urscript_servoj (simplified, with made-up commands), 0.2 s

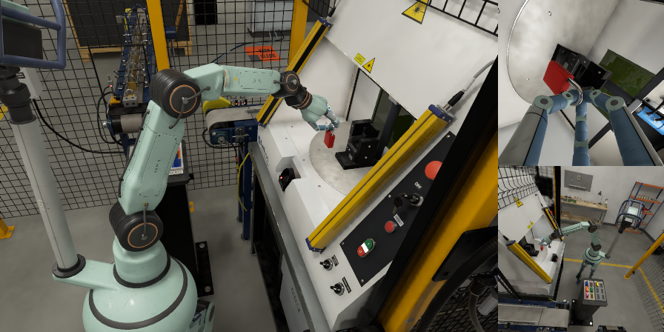R joints 45 16 84 -25 29 43, 438 -516 314, 30 -70 -65, 26 -60 76, 5, tips 0 -12 147, 8 5 146, -8 5 146. Torso joints 235. Base. Camera -564 -414 929, 75 14 -64, 20 -98 2
servoj([0.7775, 0.2775, 1.4684, -0.4449, 0.5141, 0.7441])
rq_move(247)
set_thumb([0.000, -0.012, 0.147])
set_index([0.008, 0.005, 0.146])
set_middle([-0.008, 0.005, 0.146])
set_torso([0.235])
set_base([0.000, 0.000, 0.0000])

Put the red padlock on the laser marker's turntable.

servoj([0.7987, 0.3588, 1.3873, -0.5036, 0.4561, 0.7882])
rq_move(250)
set_thumb([0.000, -0.010, 0.146])
set_index([0.007, 0.004, 0.147])
set_middle([-0.008, 0.005, 0.145])
